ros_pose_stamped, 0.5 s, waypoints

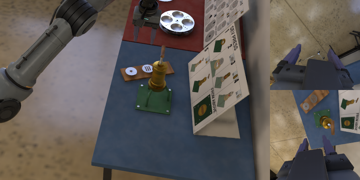R 101 -820 337, 0 0 -100, -69 -73 0, 50. L 392 -7 325, 0 0 -100, 0 -100 0, 94. Base. Camera -777 -73 1277, 53 -44 -73, -57 -82 9
right_pose: {position: {x: 0.1014, y: -0.8204, z: 0.3372}, orientation: {x: -0.929, y: 0.371, z: 0.000, w: 0.000}}
right_gripper: {position: 0.0504}
left_pose: {position: {x: 0.3922, y: -0.0074, z: 0.3245}, orientation: {x: -1.000, y: 0.000, z: 0.000, w: 0.000}}
left_gripper: {position: 0.0940}
base: {forward: 0.0000, left: 0.0000, turn_left: 0.000}

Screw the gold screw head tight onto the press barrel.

finished: true
